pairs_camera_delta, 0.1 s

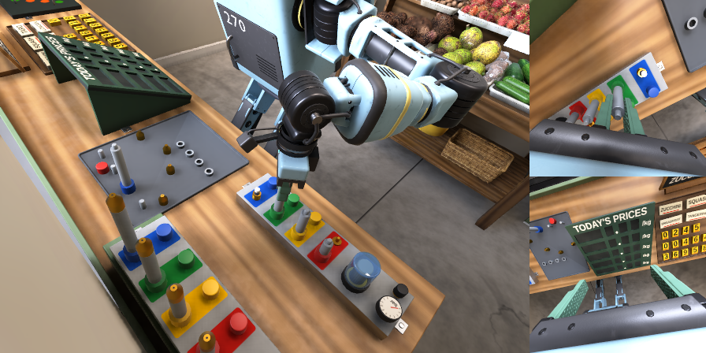R -402 -516 676, -12 67 73, -68 -59 43, 110. L 36 27 602, -12 67 73, 4 -74 68, 18. Base. Camera 575, 12 -67 -73

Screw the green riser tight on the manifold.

R: position x=+0 y=+0 z=+0 | L: position x=+0 y=-1 z=+1 rotation rx=-3.4 ry=+18.7 rz=+20.6 grip=-8 | base forward=+0 left=+0 turn_left=+0.0
